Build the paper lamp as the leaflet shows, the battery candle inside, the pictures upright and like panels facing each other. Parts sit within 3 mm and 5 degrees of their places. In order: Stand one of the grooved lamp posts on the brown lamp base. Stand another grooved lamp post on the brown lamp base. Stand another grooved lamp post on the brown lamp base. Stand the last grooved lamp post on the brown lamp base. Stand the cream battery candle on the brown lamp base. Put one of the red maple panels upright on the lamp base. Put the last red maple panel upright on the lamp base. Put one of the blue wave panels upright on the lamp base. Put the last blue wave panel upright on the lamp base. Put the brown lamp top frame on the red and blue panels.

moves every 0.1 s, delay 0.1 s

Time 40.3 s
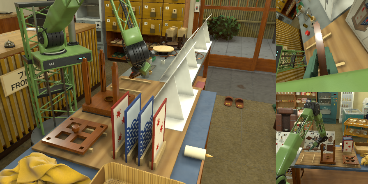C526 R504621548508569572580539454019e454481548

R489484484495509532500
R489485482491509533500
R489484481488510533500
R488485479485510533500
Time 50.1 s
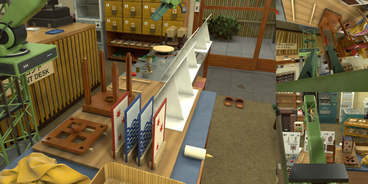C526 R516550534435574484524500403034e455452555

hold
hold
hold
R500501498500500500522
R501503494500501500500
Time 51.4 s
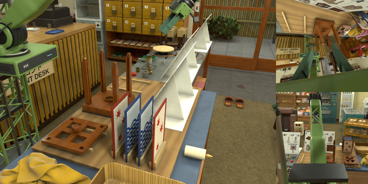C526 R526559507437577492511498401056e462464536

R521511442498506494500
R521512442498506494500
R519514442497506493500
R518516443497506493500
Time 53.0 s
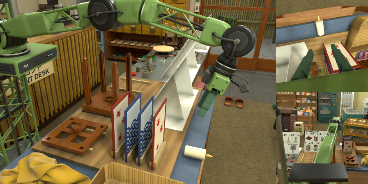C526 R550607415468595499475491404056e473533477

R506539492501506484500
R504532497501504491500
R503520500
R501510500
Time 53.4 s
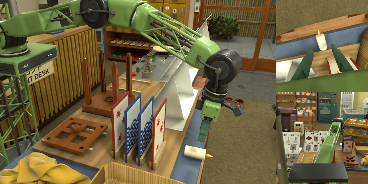C526 R553625411489599503466499406056e469530472

R500503501500500499500
hold
hold
hold
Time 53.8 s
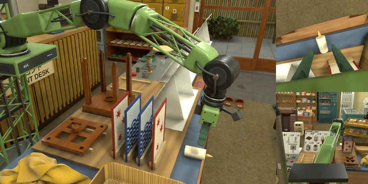C526 R553628411490599504465500406056e469530471

R500502500
R500505500
R500512500
R499519501
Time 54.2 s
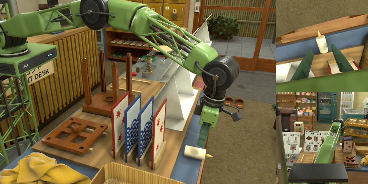C526 R553628411490599503465500406056e469530471

R498527501
R498531501
R499530501
R499523501
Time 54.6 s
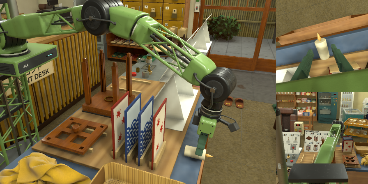C526 R553639411490599504465500406056e470536470

R499514500
R500506500
R500501500
R500501500500500500471
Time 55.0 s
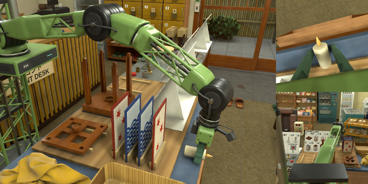C526 R552646411490599504465500406056e470540470

hold
hold
hold
hold
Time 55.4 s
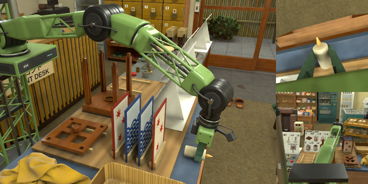C526 R552647411490599504465500406037e470540470

hold
hold
hold
R500497500
R500492500
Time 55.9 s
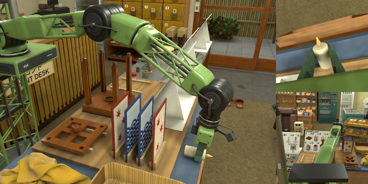C526 R552647411490599504465500406036e470540470

R500482500
R500472501500499500500
R500458503501496501500
R500449505501493502500
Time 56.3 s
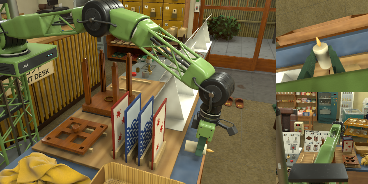C526 R552639411490599503466500406036e470535471

R499443509502487503500
R498441513504482505500
R497443517505477507500
R496447519506472508500
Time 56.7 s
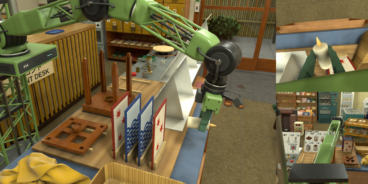C526 R552618414487599504480501402036e468522474

R495451522507469509500
R494455524508467510500
R492460526508465510500
R491464527509465510500
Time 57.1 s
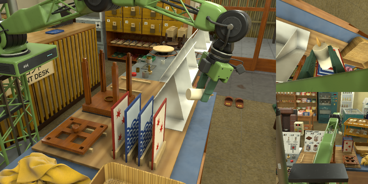C526 R550593424472596504528512405036e470516481

R490467529510465511500
R489470531510465512500
R487473534510465513500
R485476536511466513500
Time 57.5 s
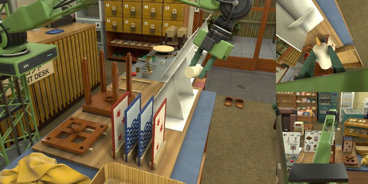C526 R546578437457590498569532435036e472506492

R484481537511467514500
R483485538512467514500
R482490539512467515500
R480493539512468516500
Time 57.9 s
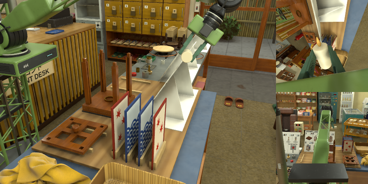C526 R539569453443581486582554482036e471491506

R480497539512468517500
R479501538512469517500
R478505538512470518500
R478507537512470519500
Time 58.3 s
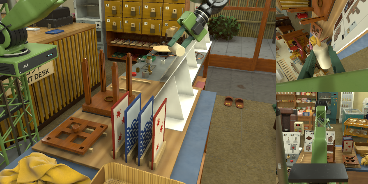C526 R530568470435570470563571530036e469479522

R478510536512471520500
R477512535511472521500
R477515533511473523500
R477517532510473524500
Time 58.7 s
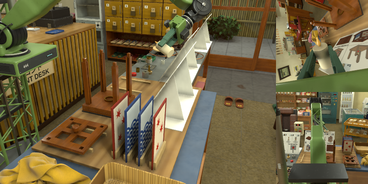C526 R520572485433557452519575563036e468471536

R477519531510474524500
R476520531509476524500
R476522529508477526500
R476524528507477527500
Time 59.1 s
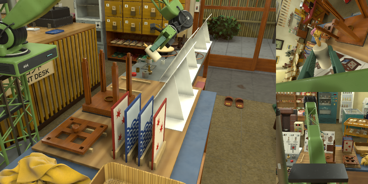C526 R509580499438542433466562570036e469470551

R474525527506479527500
R472528526505481526500
R470533524503483525500
R467536521502485523500
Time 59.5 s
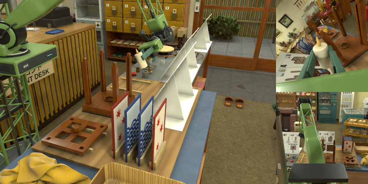C526 R498591511449525417424533556036e473474564

R464539515501488519500
R462540507501491515500
R461537490501495511500
R463531474500497507500
